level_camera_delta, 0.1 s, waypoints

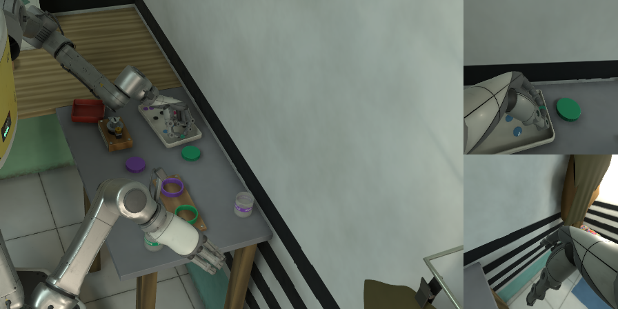R 60 1148 941, 30 87 40, 80 0 -60, 104, tips 9 -10 133, 25 112 135, 7 113 135, -11 113 131. L 3 1336 1529, 33 83 -45, -81 0 -58, 1, tips 18 -38 123, 19 -63 124, 7 -47 73, -11 -44 64. Camera 2162, 8 67 74, 99 -12 0

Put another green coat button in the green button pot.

R500500500501500499500 L500490500500500500499t501494498i501507497m500500500r500499499
